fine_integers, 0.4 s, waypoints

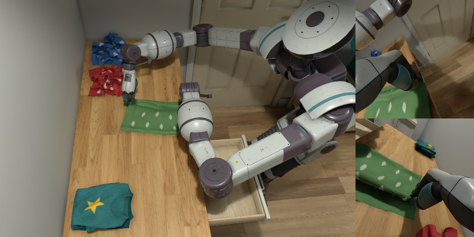R 772 -320 856, -1 0 -100, 37 93 -1, 0, tips 21 46 154, 31 63 155, 5 63 154. L 486 -239 858, 1 0 -100, 11 99 0, 0, tips 21 -46 154, 31 -63 155, 7 -63 155. Base. Camera 801 720 2019, -17 -59 -79, -98 20 5
77228,-31954,85556,-5964,-30757,57,0,2142,4641,15413,3069,6315,15513,514,6312,15391,48563,-23913,85800,1788,31310,-15,0,2062,-4650,15424,3060,-6279,15500,737,-6270,15460,0,0,0

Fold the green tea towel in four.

77191,-32170,85556,-5966,-30753,66,0,2567,8501,13642,2788,3758,14322,657,5274,14828,48538,-24043,85704,1787,31311,-17,0,2636,-8551,13647,2783,-3760,14294,715,-5125,14840,3,-3,-1
